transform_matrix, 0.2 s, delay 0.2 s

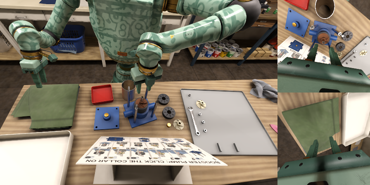R 445 -316 172, 34 -2 -94, 91 25 33, 38. L 425 156 219, -1 1 -100, -50 87 1, 38. Base. Camera 770 148 660, -59 -2 -81, -14 99 8
right matrix: -0.223 0.913 0.341 0.445 0.969 0.246 -0.024 -0.316 -0.105 0.325 -0.940 0.172; gripper: 0.038
left matrix: -0.868 -0.496 -0.010 0.425 -0.496 0.868 0.007 0.156 0.005 0.011 -1.000 0.219; gripper: 0.038
base: 0.000 0.000 0.000

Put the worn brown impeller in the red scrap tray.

right matrix: -0.223 0.913 0.341 0.445 0.969 0.246 -0.023 -0.315 -0.105 0.326 -0.940 0.172
left matrix: -0.869 -0.494 -0.008 0.425 -0.494 0.869 0.004 0.157 0.005 0.007 -1.000 0.211
